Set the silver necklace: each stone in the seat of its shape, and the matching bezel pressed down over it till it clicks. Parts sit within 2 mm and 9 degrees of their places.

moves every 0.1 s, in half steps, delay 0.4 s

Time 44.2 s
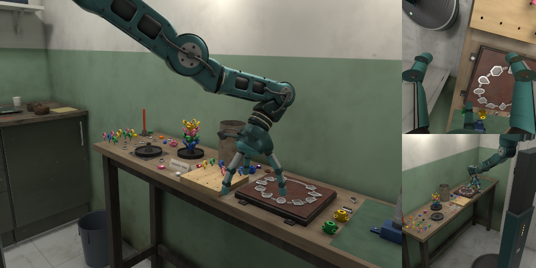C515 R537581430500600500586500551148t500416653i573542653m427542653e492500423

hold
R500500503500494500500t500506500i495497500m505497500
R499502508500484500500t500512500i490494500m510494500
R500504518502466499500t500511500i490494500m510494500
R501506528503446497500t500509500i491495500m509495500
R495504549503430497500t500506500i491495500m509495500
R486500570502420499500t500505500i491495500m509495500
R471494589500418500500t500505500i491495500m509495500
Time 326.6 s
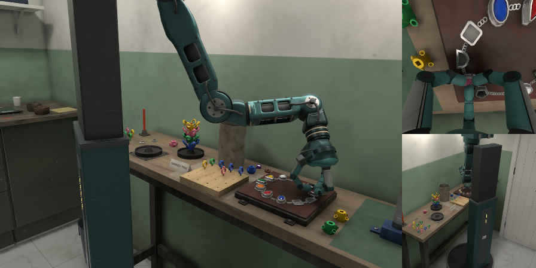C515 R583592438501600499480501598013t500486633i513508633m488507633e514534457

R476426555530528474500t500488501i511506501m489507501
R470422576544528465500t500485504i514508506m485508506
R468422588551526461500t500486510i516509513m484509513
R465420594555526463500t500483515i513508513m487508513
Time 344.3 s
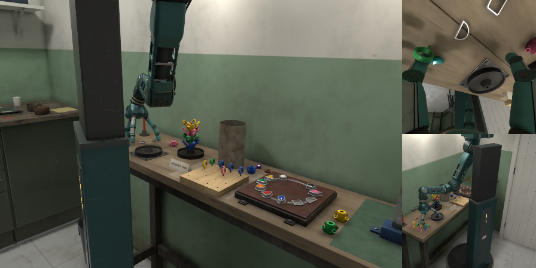C515 R439589549512595470580473447148t500416653i573542653m427542653e467532495

hold
R494500502
R490500503
R490500501
hold
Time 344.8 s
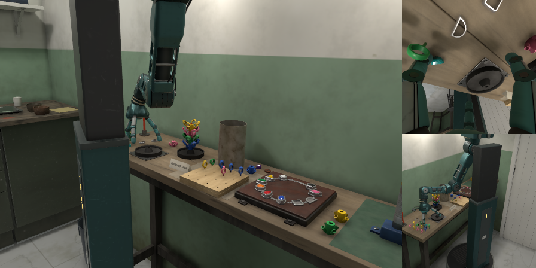C515 R439589548512595470580473447148t500416653i573542653m427542653e468532494

R503500495
R509498489
R514498488
R514500488
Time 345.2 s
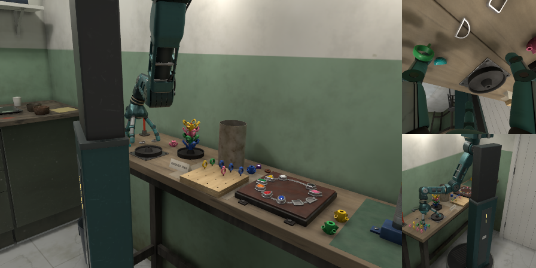C515 R438589549512595470580473447148t500416653i573542653m427542653e467532494

R514502488
R515500490
R515500490
R512500490
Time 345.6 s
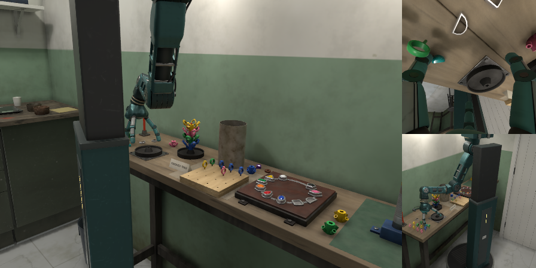C515 R439589547512595470580473447148t500416653i573542653m427542653e468533493

R508500493
hold
hold
hold
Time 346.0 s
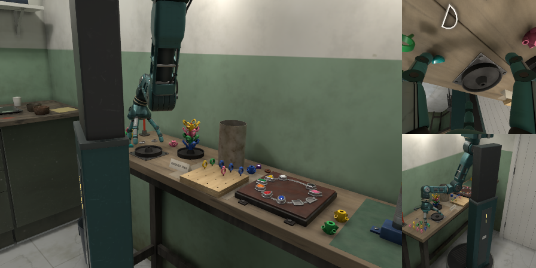C515 R443589545512595470580473447148t500416653i573542653m427542653e470535489

hold
R498494501
R498488504
R500478506
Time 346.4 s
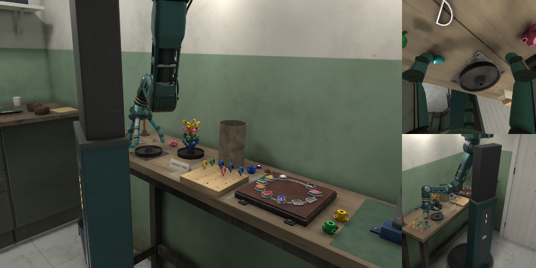C515 R443589544512595470580473447148t500416653i573542653m427542653e470535489

R502470506
R504466505
R504466505
R503468503498498501500
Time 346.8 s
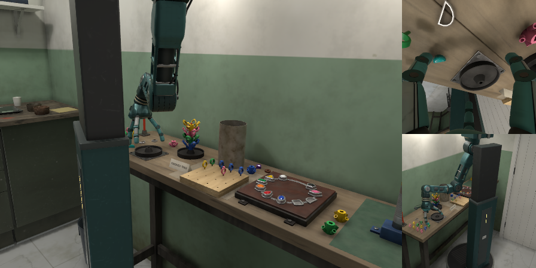C515 R443587544513595470580473447148t500416653i573542653m427542653e470534489

R500470500500492503500t500503500i498499500m502499500
R497478500501472510500t500509500i493496500m507496500
R497484503504450517500t500512500i490494500m510494500
R491492505512434524500t500510499i491495499m509495499
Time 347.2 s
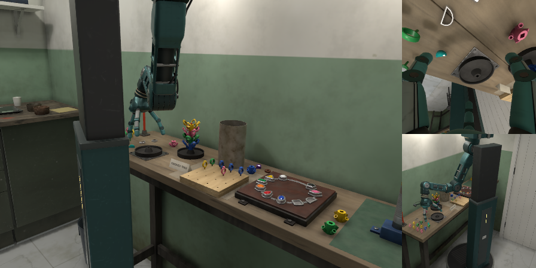C515 R444579546512595470580473447148t500416653i573542653m427542653e470534492

R487498506521424527500t500507499i491495499m508495499
R485504507529420525500t500505500i491495500m509495500
R484508509537422521500t500505500i490494500m510494500
R481512509540422516500t500506500i489494500m510494500
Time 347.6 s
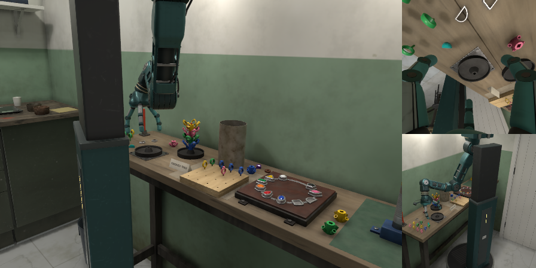C515 R443576546510597476594482470131t500426653i564537653m436537653e470533493

R479512510543422510500t500507500i490494500m510495500
R479510510546422505500t500508500i490494500m510494500
R482508510548424498500t500508500i489494499m510494500
R484504509550424491500t500508500i490494495m510494496
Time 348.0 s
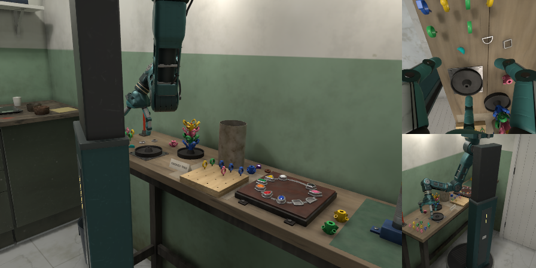C515 R439577549500600504596499527109t500434652i553531653m447531653e472535490

R485500507548426485500t500509500i490494490m510494491
R487496509548428479500t500509500i489494486m510494487
R488494508547428472500t500511496i490494489m510494488
R490494506542428466500t500512491i490494493m510494492
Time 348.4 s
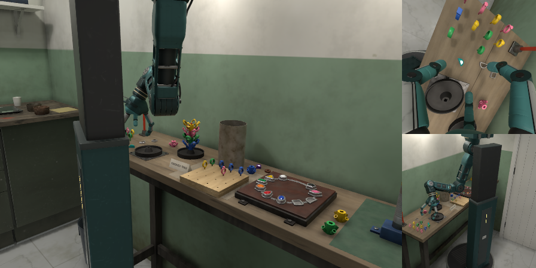C515 R435579552487593535566482573084t500443652i540523652m459524653e473537484

R490496503537428460500t500511489i491495498m509495497
R491498502533428456500t500512488i495497499
R494500502526428451500t500510492i496497500m505497499
R496506498518430447500t500508496i496498500m504497499
